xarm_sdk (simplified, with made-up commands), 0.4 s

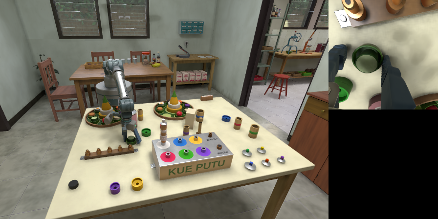R 715 274 15, -2 -10 -100, -23 -97 10, 82. Base. Camera 1616 537 694, -89 -2 -45, -3 100 1
arm.set_servo_cartesian([715.5, 274.4, 15.2, 174.3, -0.1, -13.3])
arm.set_gripper_position(774)
base.move(0.0, 0.0, 0.0)

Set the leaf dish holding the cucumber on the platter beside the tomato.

arm.set_servo_cartesian([715.2, 274.4, 15.4, 174.2, -0.1, -13.3])
arm.set_gripper_position(613)
